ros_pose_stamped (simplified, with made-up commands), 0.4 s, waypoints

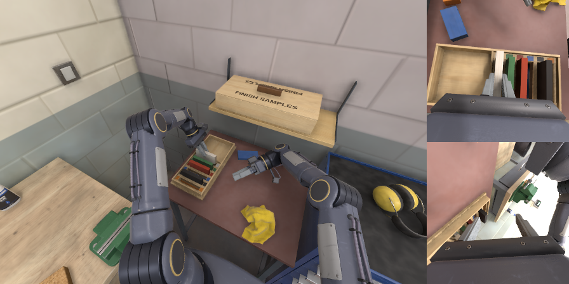R 476 166 133, -67 66 -34, -62 -25 74, 78. L 559 372 94, 0 -50 -86, -100 0 0, 15. Base. Camera 46 42 777, 62 34 -71, 48 -88 0
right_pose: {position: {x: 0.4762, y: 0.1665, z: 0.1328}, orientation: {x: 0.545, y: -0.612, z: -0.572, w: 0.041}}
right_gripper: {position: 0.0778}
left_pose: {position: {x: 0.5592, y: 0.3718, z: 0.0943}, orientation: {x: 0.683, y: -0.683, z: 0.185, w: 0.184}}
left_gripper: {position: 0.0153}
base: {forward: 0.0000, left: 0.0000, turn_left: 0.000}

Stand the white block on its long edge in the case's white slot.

right_pose: {position: {x: 0.4760, y: 0.1661, z: 0.1331}, orientation: {x: 0.547, y: -0.613, z: -0.569, w: 0.040}}
left_pose: {position: {x: 0.5594, y: 0.3710, z: 0.0696}, orientation: {x: 0.680, y: -0.686, z: 0.184, w: 0.183}}
left_gripper: {position: 0.0005}
base: {forward: 0.0007, left: 0.0001, turn_left: 0.001}
